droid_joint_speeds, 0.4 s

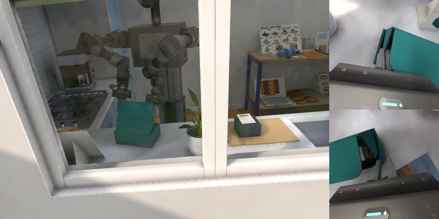R joints 101 8 -126 124 -67 -34 26, 478 -127 162, 45 -2 -89, -4 -100 0, 16. L joints 97 -4 -132 120 -76 -48 46, 501 99 150, 65 1 -76, 8 -100 5, 2. Torso joints 936. Base. Camera 1636 615 779, -84 -33 -43, -32 94 -9

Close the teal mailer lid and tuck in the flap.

[0.21, 0.36, 0.28, -0.39, 0.06, 1.16, 0.30, 0.36, -0.01, -0.09, -0.11, 0.00, -0.01, -0.06, 0.14, 1.00, 0.003, 0.000, 0.000, 0.000]
